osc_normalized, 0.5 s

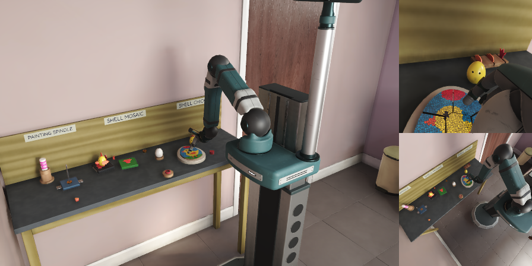R 40 -543 49, 41 -37 -84, -67 -74 0, 39, tips 15 10 124, 15 84 126, 7 45 65. Base. Camera 900 924 924, -48 -77 -42, -85 53 0

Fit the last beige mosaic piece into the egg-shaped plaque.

[-0.064, 0.260, 0.224, 0.003, 0.000, -0.056, 0.00, 0.002, 0.013, 0.001, -0.001, -0.010, 0.000, 0.000, -0.001, 0.030, 0.000, 0.000, 0.000]
